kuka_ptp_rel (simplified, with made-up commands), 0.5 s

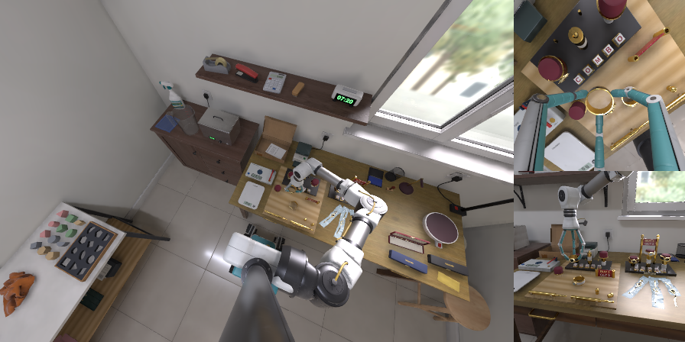R joints 73 28 -102 84 -103 69 43, 496 -56 111, 0 0 -100, -96 -29 0, 51, tips 0 -32 199, 28 16 199, -27 16 199. Torso joints 506. Base. Camera 34 18 1259, 39 17 -91, 38 -92 0

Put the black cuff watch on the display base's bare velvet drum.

PTP_REL {A1 1.72, A2 5.08, A3 2.89, A4 -9.78, A5 4.83, A6 1.07, A7 -12.02}
GRIP(36.0)
